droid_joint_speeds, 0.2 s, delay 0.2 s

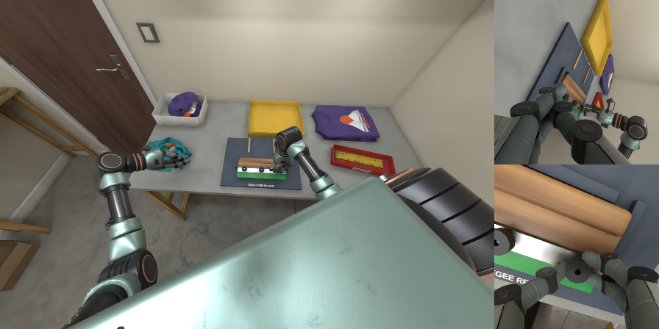R joints 1 21 102 21 -101 99, 421 -343 858, 0 0 -100, -8 -100 0, 14, tips 0 -17 144, 12 13 145, -12 15 145. L joints 22 0 84 58 -88 110, 573 36 1008, 18 -85 -50, 10 -49 87, 0, tips 0 -26 140, 12 -19 155, -12 -18 154. Torso joints 806. Base. Camera 117 -30 1554, 48 -23 -85, -42 -91 0

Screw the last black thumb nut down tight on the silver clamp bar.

[0.03, -0.02, -0.03, -0.05, -0.02, 2.14, 1.00, 0.000, -0.084, 0.054, 0.000, 0.070, 0.040, 0.000, 0.073, 0.039, 0.00, 0.00, 0.00, 0.00, 0.00, 0.00, 1.00, 0.000, 0.000, 0.000, 0.000, 0.000, 0.000, 0.000, 0.000, 0.000, 0.000, 0.000, 0.000, 0.00]
